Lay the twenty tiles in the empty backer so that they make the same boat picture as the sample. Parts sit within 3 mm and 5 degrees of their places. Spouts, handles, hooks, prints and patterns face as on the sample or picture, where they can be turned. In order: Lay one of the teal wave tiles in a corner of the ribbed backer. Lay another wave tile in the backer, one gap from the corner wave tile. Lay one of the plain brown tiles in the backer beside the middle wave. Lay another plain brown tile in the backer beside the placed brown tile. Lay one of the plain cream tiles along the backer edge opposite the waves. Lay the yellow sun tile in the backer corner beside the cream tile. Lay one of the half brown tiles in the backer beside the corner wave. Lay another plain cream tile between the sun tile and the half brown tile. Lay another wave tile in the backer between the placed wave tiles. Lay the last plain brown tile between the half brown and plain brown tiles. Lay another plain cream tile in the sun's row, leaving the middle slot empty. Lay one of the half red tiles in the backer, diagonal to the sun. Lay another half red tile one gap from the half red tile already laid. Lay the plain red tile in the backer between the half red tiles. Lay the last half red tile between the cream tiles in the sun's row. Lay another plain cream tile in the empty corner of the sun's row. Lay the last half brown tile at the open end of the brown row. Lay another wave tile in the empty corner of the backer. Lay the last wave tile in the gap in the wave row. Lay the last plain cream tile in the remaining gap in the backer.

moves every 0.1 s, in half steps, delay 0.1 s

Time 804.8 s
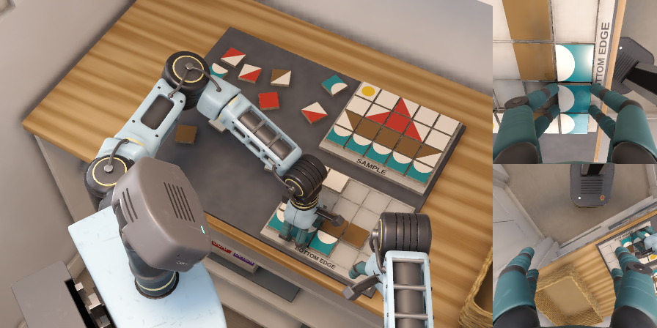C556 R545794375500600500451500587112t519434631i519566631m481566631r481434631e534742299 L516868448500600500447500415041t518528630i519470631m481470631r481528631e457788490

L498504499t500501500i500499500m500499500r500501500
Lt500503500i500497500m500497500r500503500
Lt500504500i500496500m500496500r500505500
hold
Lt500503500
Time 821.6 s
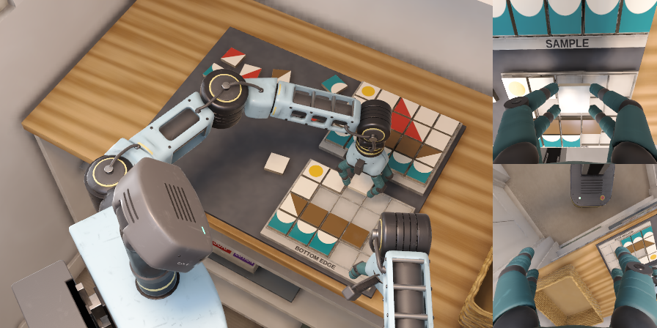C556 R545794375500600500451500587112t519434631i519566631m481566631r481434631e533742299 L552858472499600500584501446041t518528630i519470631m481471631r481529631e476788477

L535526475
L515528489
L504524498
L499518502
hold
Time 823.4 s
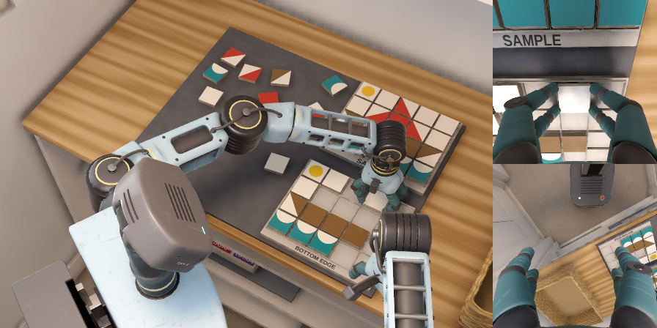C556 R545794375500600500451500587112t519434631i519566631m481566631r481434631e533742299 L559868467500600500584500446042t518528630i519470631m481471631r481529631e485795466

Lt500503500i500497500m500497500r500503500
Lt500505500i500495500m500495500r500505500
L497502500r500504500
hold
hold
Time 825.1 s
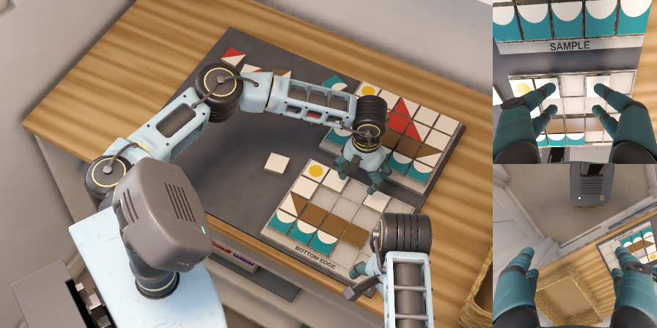C556 R545794375500600500451500587112t519434631i519566631m481566631r481434631e533742299 L549856475501600501582500442053t518534630i519465631m481465631r481535631e474785479

L370480588499510502500
L367490588499510502500
L367496588499510502500
L366502590500508503500
L369506590500508503500
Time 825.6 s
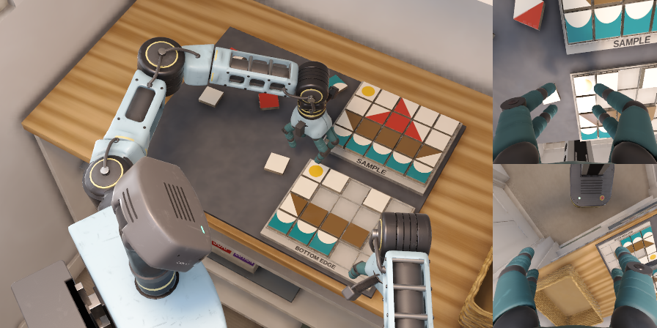C556 R545794375500600500451500587112t519434631i519566631m481566631r481434631e533742299 L519851495501600500577499436053t518534630i519465631m481465631r481535631e446782494

L378512582500510503500
L391516573500510503500
L413522557500508503500
L433526543499506502500
L459528525500506500500
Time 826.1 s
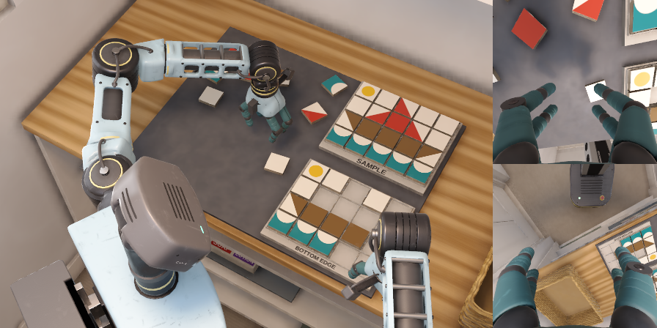C556 R545794375500600500451500587112t519434631i519566631m481566631r481434631e533742299 L498853510501600500573500432053t518534630i519465631m481465631r481535631e424784496

L480528511
L493524502502502501500
L498516499
hold
L498504499
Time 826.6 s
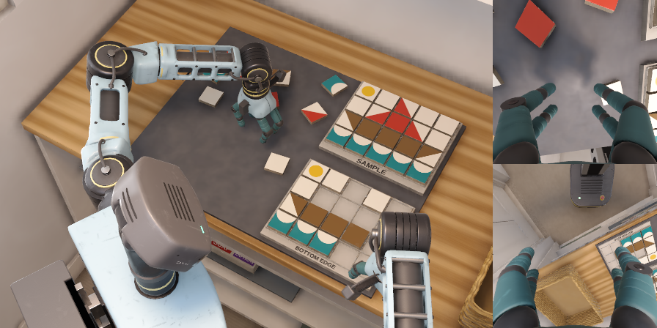C556 R545794375500600500451500587112t519434631i519566631m481566631r481434631e533742299 L493859514500600500571500430053t518534630i519465631m481465631r481535631e420786495

hold
L498502499
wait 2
B501503496
B504513486
B509527471
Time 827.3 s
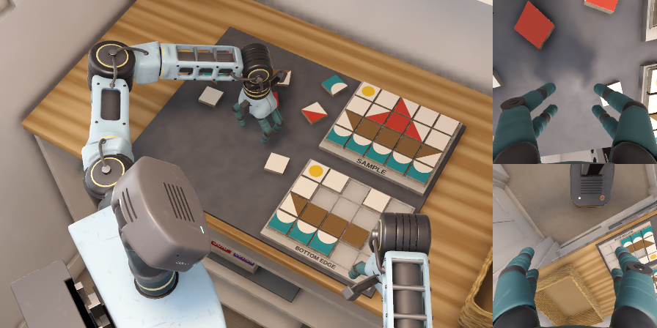C556 R545794375500600500451500587112t519434631i519566631m481566631r481434631e533742299 L493859514500600500571500429053t518534630i519465631m481465631r481535631e421786496

B514539458
B517547450
B519551447
B518549448
B516543454
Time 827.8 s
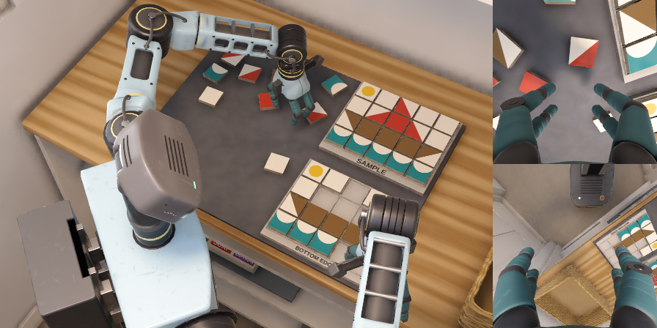C556 R542794381500600500466500594112t519434631i519566631m481566631r481434631e518742308 L512859527500600500559500419053t518534630i519465631m481465631r481535631e439786520

B512533464
B507520478
hold
hold
hold
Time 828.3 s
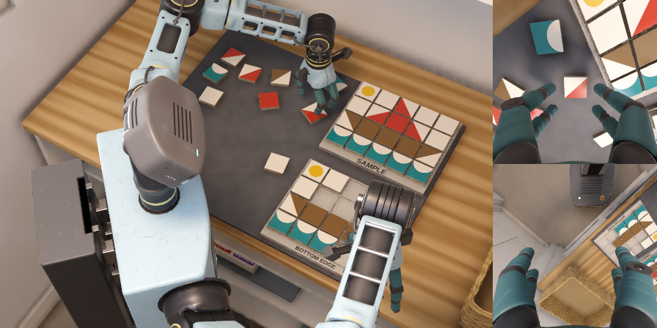C556 R541794387500600500477500597112t519434631i519566631m481566631r481434631e508742316 L528859534500600500549500413053t518534630i519465631m481465631r481535631e454786536

hold
hold
hold
hold
hold
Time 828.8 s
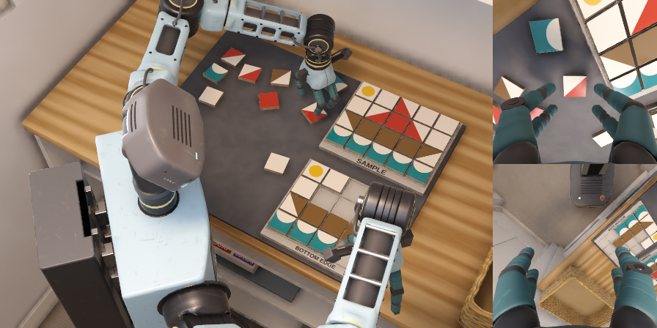C556 R541794386500600500476500597112t519434631i519566631m481566631r481434631e509742316 L528859534500600500549500413053t518534630i519465631m481465631r481535631e453786535

L498506499
L499514502
L500526503
L499534502
L499532502
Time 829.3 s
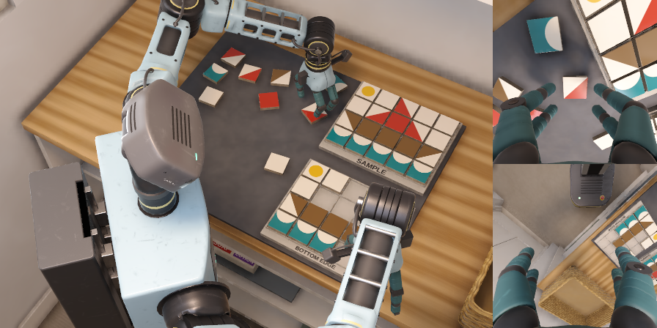C556 R541794386500600500476500597112t519434631i519566631m481566631r481434631e509742316 L528862534500600500549500413053t518534630i519465631m481465631r481535631e454786535

L497526500
L498518499
hold
L498506499
hold
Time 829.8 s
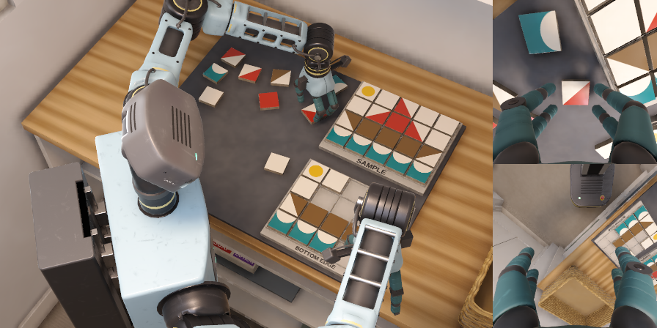C556 R541794386500600500476500597112t519434631i519566631m481566631r481434631e509742316 L528866534500600500549500413053t518534630i519465631m481465631r481535631e455788535

hold
hold
L498514496
L498526493
L497530495
L497524497
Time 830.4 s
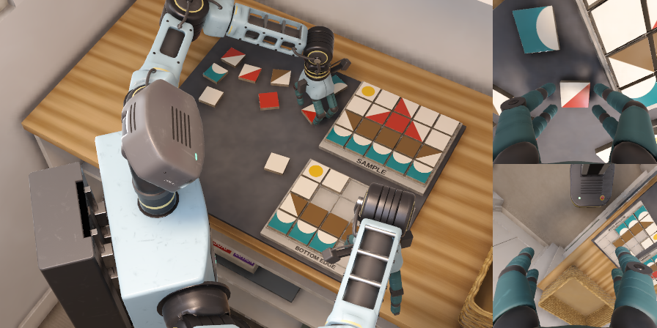C556 R541794386500600500476500597112t519434631i519566631m481566631r481434631e509742316 L528869533500600500549500413053t518534630i519465631m481465631r481535631e456788535

L498516499
L498510499t500495500i500505500m500505500r500495500
hold
Li500505500m500505500r500495500
L498502499t500496501i500505500m500505500r500495500
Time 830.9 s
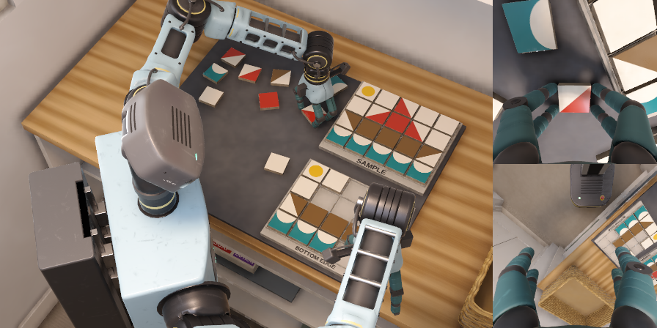C556 R541794386500600500476500597112t519434631i519566631m481566631r481434631e509742316 L528872533500600500549500413047t518531630i519468631m481468631r481533631e456789535

Lt500501501i500500501m500505500r500495500
Li500499500m500500501
Lt500497499i500506499m500505499
Lt500491498i500514497m500513497r500489498
Lt500486496i500521494m500521494r500480494
Li500520494r500479494
Lt500487497
hold
L497500500
L497494500
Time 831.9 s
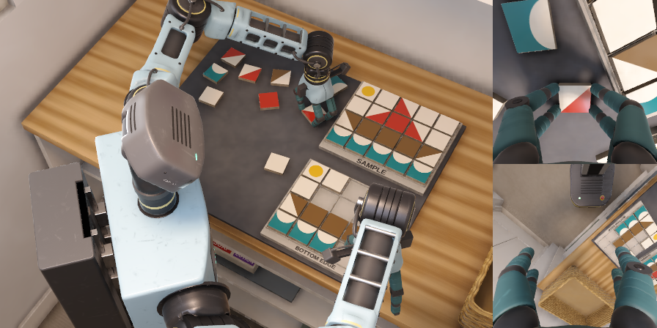C556 R541794386500600500476500597112t519434631i519566631m481566631r481434631e509742316 L528872533500600500549500413041t518529630i519471631m481471631r481529631e456789535

L498484499
L501466490500496500500
L501452477500492500500
L502446449500486500500
L504448419500480500500
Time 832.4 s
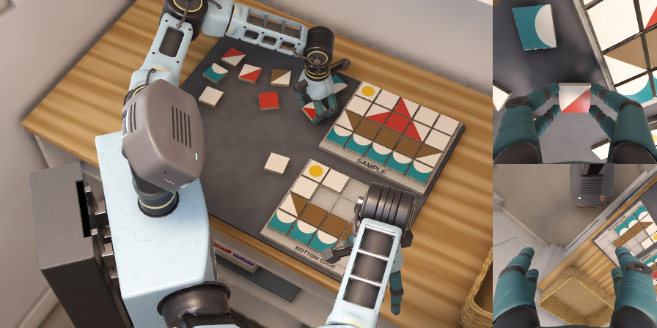C556 R541794386500600500476500597112t519434631i519566631m481566631r481434631e509742316 L528865531500600500552500414041t518529630i519471631m481471631r481529631e455788535

L508458387500476500500
L509468365500474500500e538486493
L509480353500472500500e552488489
L510488349499472502500e565490480
L509496346497472500500e575496475
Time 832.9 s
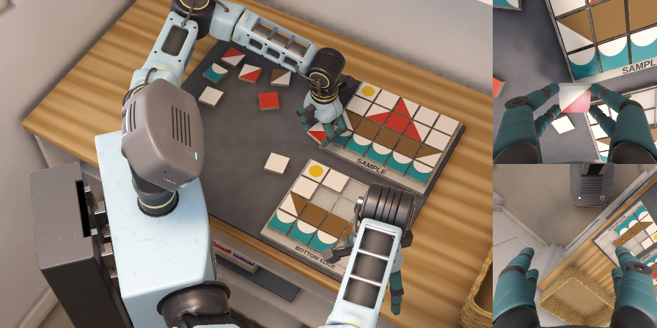C556 R541794386500600500476500597112t519434631i519566631m481566631r481434631e509741316 L530858505500600501567501425041t518529630i519471631m481471631r481529631e460785534

L510502349497474500500e586498466
L509508359498474499500e584500462
L506514375500474500500
L505518400498476499500
L502524425497480500500
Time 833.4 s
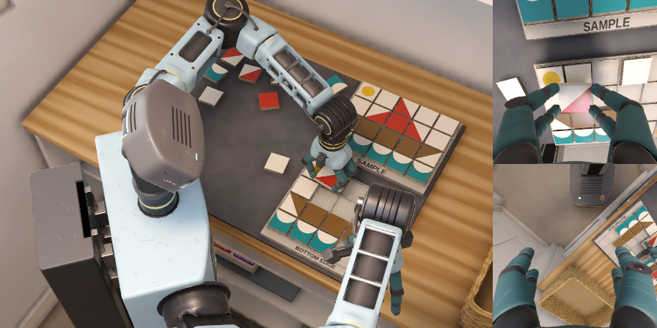C556 R541794385500600500476500597112t519434631i519566631m481566631r481434631e509741316 L532859476500600501580501440041t518529630i519471631m481471631r481529631e477785527

L500528455497486500500
L500528479498490499500
L500522494
L498516499
hold
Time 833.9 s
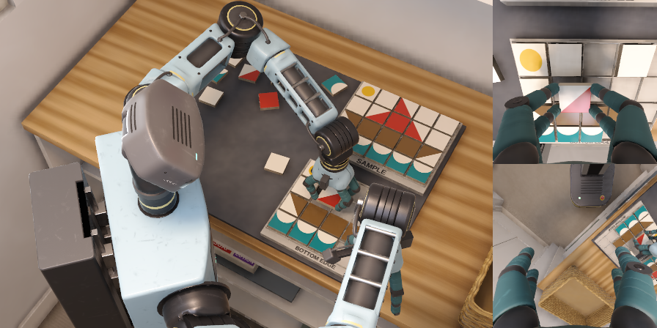C556 R541794386500600500476500597112t519434631i519566631m481566631r481434631e509741316 L533864468500600500585500448041t518529630i519471631m481471631r481529631e484788523

hold
hold
hold
L499508502
L499514504500502500500
L499518504
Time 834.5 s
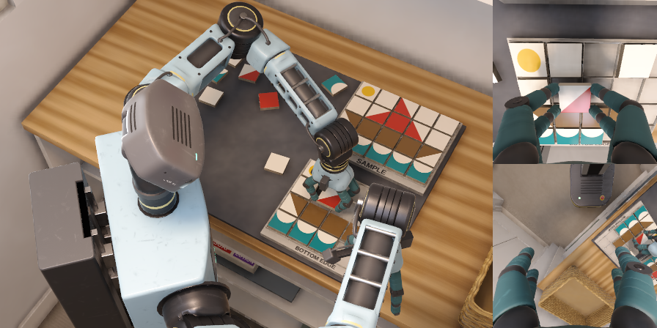C556 R541794385500600500476500597112t519434631i519566631m481566631r481434631e509741316 L533864468500600500585500448041t518529630i519471631m481471631r481529631e484788523

L499516502
hold
L498506499t500491498i500515496m500515496r500485496
Lt500497499i500505499m500505499r500495499
Lt500501500i500499500m500499500r500501500
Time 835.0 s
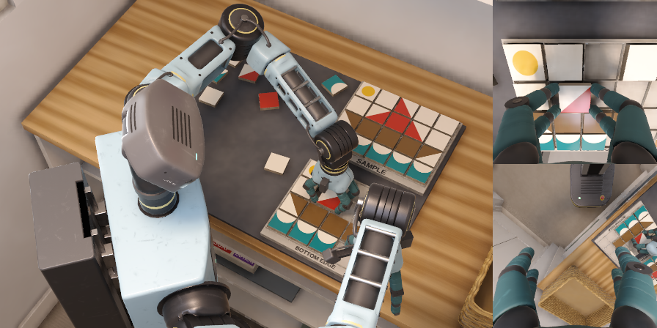C556 R541794385500600500476500597112t519434631i519566631m481566631r481434631e509741316 L533867468500600500585500447041t518529630i519471631m481471631r481529631e484789522

L497502500t500503500i500497500m500497500r500503500
hold
hold
L500502500502500501500m500499500
L500500500503500505500i500499500m500499500r500501500
L501498498506500511500t500501500
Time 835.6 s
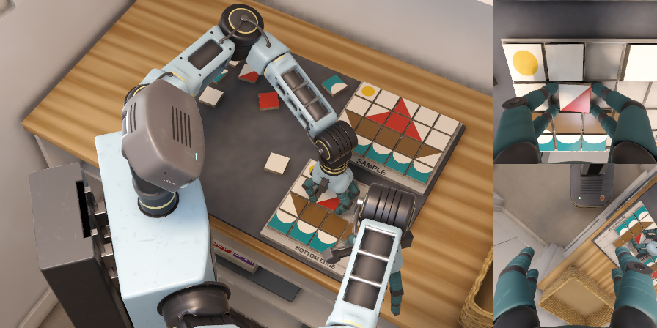C556 R541794385500600500476500597112t519434631i519566631m481566631r481434631e509741316 L533867468500600500585500447048t518532630i519468631m481468631r481532631e484790522

L498498499510500516500
L497498500511500518500
L492498503509500514500
L486500507506500508500
L485500508
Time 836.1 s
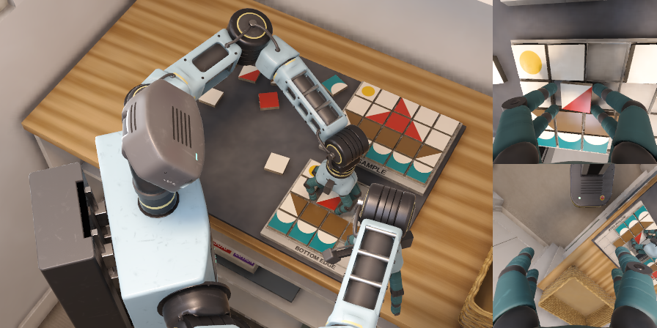C556 R541794385500600500476500597112t519434631i519566631m481566631r481434631e509741316 L532867469490599506584512447049t518533630i519467631m481468631r481533631e489789519

L486502507
L490502505
L495500503t500502500i500498500m500497500r500502500
L496492502498500499500
L495484503497498495500
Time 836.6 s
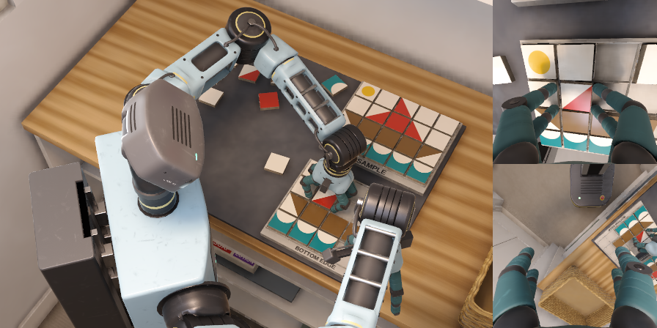C556 R541794385500600500476500597112t519434631i519566631m481566631r481434631e509741316 L530867470488599508584514447050t518533630i519467631m481467631r481533631e488789520

L490476518495490490500
L480470538494478489500
L468472570494460489500
L454478598495444490500e389486563
L443486626496434489500e362490560
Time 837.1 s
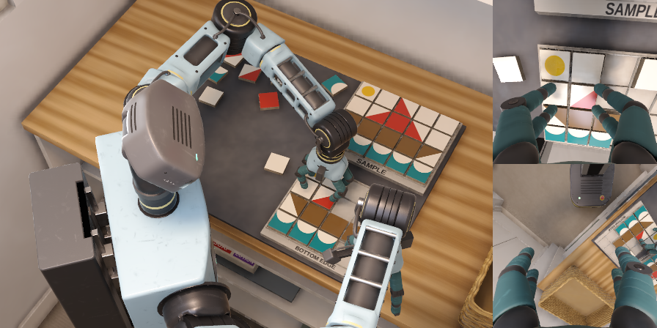C556 R541794385500600500476500597112t519434631i519566631m481566631r481434631e509741316 L528862476494600503590507457053t518535630i519466631m481465631r481534631e479787526

L436490640498432490500
L432494648501430493500
L431496652501430496500
L431498652501428498500
L431500655502428501500
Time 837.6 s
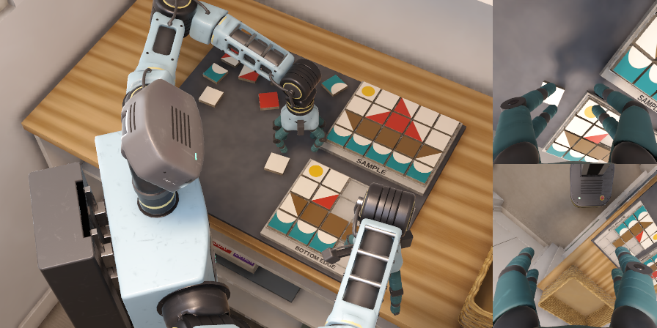C556 R541794386500600500476500597112t519434631i519566631m481566631r481434631e509742316 L515859505501600500600499506053t518535630i519466631m481465631r481534631e447787536

L431502655502428501500
L431504655502430501500
L431506655502430501500
L431508652502428501500e454506486
L434510642502428501500e470508489
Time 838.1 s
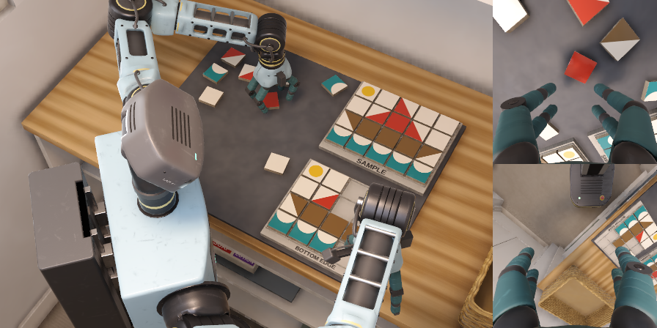C556 R541794386500600500476500597112t519434631i519566631m481566631r481434631e509742316 L501859538501600499583500556053t518535630i519466631m481465631r481534631e426787534

L442514627502430501500e484510494
L455516604502436501500
L466520579502444501500
L479526548502460501500
L487528524502476501500
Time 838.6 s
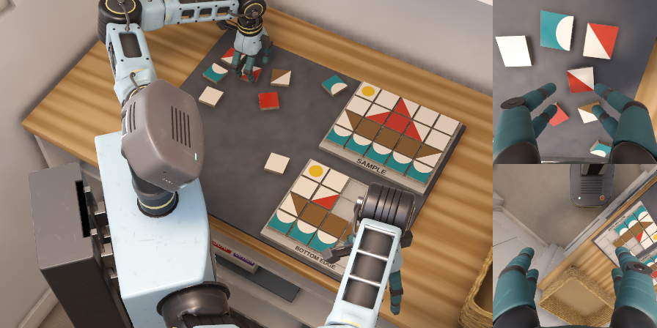C556 R541794386500600500476500597112t519434631i519566631m481566631r481434631e509742316 L489862564501600499546501589053t518535630i519466631m481465631r481534631e422789533

L496524507
L499516502503496500500
hold
L498506499
hold
